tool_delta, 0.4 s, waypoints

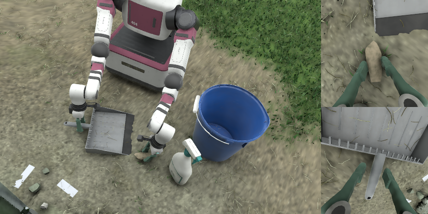R -251 1105 660, -1 98 -21, 0 -21 -98, 44. L 84 1126 528, -32 94 -8, -19 2 98, 34. Camera 1154, 11 80 59, 99 -13 0

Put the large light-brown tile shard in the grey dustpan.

R489502440501502500500 L520507460499500501466
